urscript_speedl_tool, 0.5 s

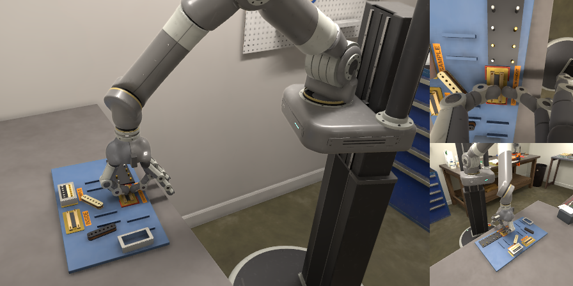R -207 663 852, -4 100 -1, 91 4 41, 1, tips 0 -14 158, 30 114 166, 0 10 160, -30 106 171. Base. Camera 1566, 2 51 86, 100 -4 0

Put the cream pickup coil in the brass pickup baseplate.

speedl(in_tool([0.000, -0.002, -0.041, 0.00, 0.00, -0.02]), a=5)
rq_move(222)
set_thumb([0.000, -0.014, 0.000])
set_index([0.000, 0.019, -0.015])
set_middle([0.000, 0.017, 0.000])
set_ring([0.000, 0.031, -0.024])
set_base([0.000, 0.000, 0.000])
